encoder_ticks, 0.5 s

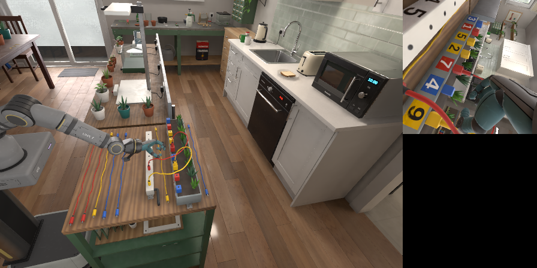R joints 23 56 17 80 -41 -26 -49, 723 -80 929, 76 -42 -49, 55 83 14, 12, tips 14 22 90, 14 57 92, 5 36 63. Torso joints 564. Base. Camera 696 -763 1595, 22 75 -63, 97 -24 6
2315,2680,2245,2964,1586,1751,1494,12,14,22,90,14,57,92,5,36,63,564,0,0,2048

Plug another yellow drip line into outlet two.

2195,2611,2249,2975,1883,1976,1657,12,14,22,90,14,57,92,5,36,62,564,0,0,2048
